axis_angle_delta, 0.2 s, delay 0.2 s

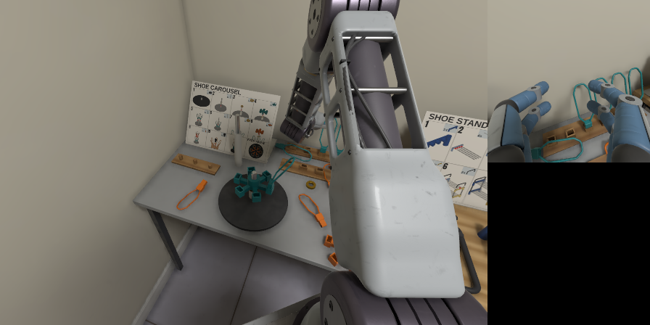R 899 -374 206, 57 -77 -29, -82 -56 -11, 60, tips 18 -38 147, 18 38 147, -18 38 147, -18 -38 146. Base. Head -19 44. Camera 252 163 698, 68 -23 -69, -32 -95 0

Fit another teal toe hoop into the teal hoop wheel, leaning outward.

position: -0.6 -5.6 -7.2; rotation: 0.12 0.53 0.84 16.1; gripper: 6.0; thumb: 0.0 0.0 0.0; index: 0.0 0.0 0.0; middle: 0.0 -0.1 0.0; ring: 0.0 0.0 0.0
base: 0.0 0.0 0.0
